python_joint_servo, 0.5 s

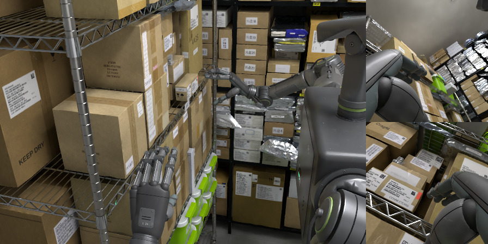R joints -34 83 81 56 63 32, 466 -753 1185, 94 21 -27, 27 5 96, 114, tips 18 -13 147, 25 124 148, 5 125 149, -15 125 145, -33 123 122. L joints 18 12 120 130 -57 -54, 453 75 1286, -7 -100 0, 0 0 -100, 114, tips 18 13 147, 25 -124 148, 5 -125 149, -15 -125 145, -33 -123 122. Torso joints 827. Camera 253 832 1821, 19 -87 -44, -98 -20 -3
right.servo_j([-0.591, 1.455, 1.415, 0.984, 1.095, 0.563])
right.gripper.move(0.114)
right.move_thumb(0.018, -0.013, 0.147)
right.move_index(0.025, 0.124, 0.148)
right.move_middle(0.005, 0.125, 0.149)
right.move_ring(-0.015, 0.125, 0.145)
right.move_little(-0.033, 0.123, 0.122)
left.servo_j([0.318, 0.211, 2.091, 2.264, -0.998, -0.941])
left.gripper.move(0.114)
left.move_thumb(0.018, 0.013, 0.147)
left.move_index(0.025, -0.124, 0.148)
left.move_middle(0.005, -0.125, 0.149)
left.move_ring(-0.015, -0.125, 0.145)
left.move_little(-0.033, -0.123, 0.122)
torso.move(0.827)

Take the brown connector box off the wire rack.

right.servo_j([-0.562, 1.446, 1.396, 0.988, 1.096, 0.569])
left.servo_j([0.317, 0.210, 2.092, 2.264, -0.998, -0.940])
